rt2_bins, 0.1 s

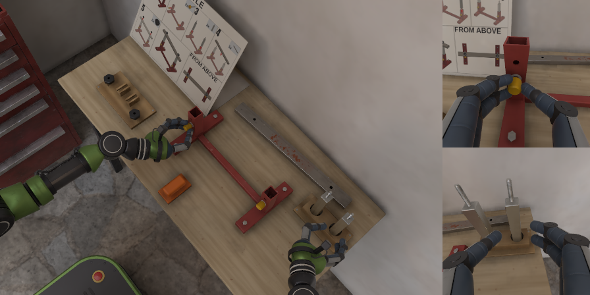R 719 -339 146, 88 0 -47, 0 -100 0, 42, tips 0 -30 146, 12 29 147, -12 29 147. L 639 164 86, 94 8 -34, 5 -100 -7, 10, tips 0 14 144, 12 -14 146, -12 -12 146. Base. Camera 297 -332 1270, 30 29 -91, 76 -64 4

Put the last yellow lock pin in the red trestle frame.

0 128 128 128 128 128 128 170 128 128 128 128 128 128 128 128 128 130 128 128 128 128 128 255 128 128 128 128 128 128 128 128 128 128 128 128
